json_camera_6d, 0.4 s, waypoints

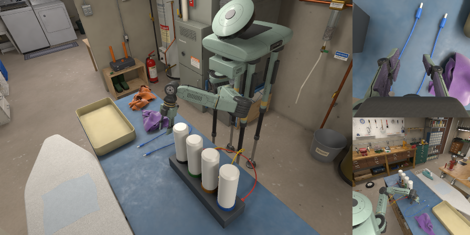R -63 65 1204, -17 88 44, -78 -39 48, 50. Base. Camera 922, -9 -77 -64
{"arm": {"position": [-0.063, 0.065, 1.204], "rotation": [-0.596, 0.260, -0.760, -0.784, -0.389, 0.483], "gripper": 0.050}, "base": [0.000, 0.000, 0.000]}

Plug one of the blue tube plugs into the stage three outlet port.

{"arm": {"position": [-0.145, 0.137, 1.174], "rotation": [-0.863, 0.315, -0.396, -0.505, -0.500, 0.704], "gripper": 0.050}, "base": [0.000, 0.000, 0.000]}
